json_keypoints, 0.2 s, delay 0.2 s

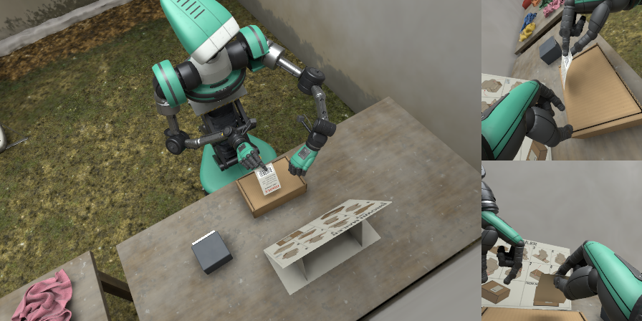R 560 -13 972, 83 29 -48, 55 -29 78, 0, tips 16 41 123, 18 50 125, 7 45 62, -10 42 56, -22 42 51. L 616 108 940, 1 0 -100, -21 98 0, 16, tips 15 -25 124, 15 -68 126, 6 -44 74, -10 -40 66, -21 -39 60. Base. Camera 1154 -245 2049, -53 13 -84, 43 90 -13
{"right": {"points": [460.7, -47.4, 1029.5, 554.8, -10.2, 964.2, 565.8, -16.0, 979.9], "thumb": [15.9, 40.8, 123.0], "index": [17.8, 50.0, 125.0], "middle": [6.6, 45.3, 62.4], "ring": [-10.0, 42.5, 56.1], "little": [-21.7, 41.7, 50.6]}, "left": {"points": [614.7, 108.1, 1060.3, 611.9, 125.4, 940.2, 619.3, 90.1, 940.4], "thumb": [14.8, -25.1, 124.3], "index": [15.1, -68.3, 125.6], "middle": [6.0, -43.8, 74.3], "ring": [-10.0, -40.3, 66.1], "little": [-21.3, -39.2, 59.7]}, "base": [0.0, 0.0, 0.000]}

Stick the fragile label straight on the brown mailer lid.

{"right": {"points": [462.9, -46.4, 1019.6, 556.8, -9.8, 953.7, 567.8, -15.2, 969.5], "thumb": [18.9, 57.7, 116.0], "index": [20.5, 31.1, 115.8], "middle": [6.6, 45.3, 62.3], "ring": [-10.4, 41.9, 56.7], "little": [-21.4, 41.7, 50.5]}, "left": {"points": [614.7, 107.9, 1060.4, 611.9, 125.2, 940.3, 619.3, 90.0, 940.5], "thumb": [15.1, -25.7, 124.3], "index": [14.8, -68.8, 125.6], "middle": [6.4, -43.8, 74.2], "ring": [-10.0, -40.4, 66.4], "little": [-21.0, -39.2, 60.0]}, "base": [0.1, 0.0, 0.000]}
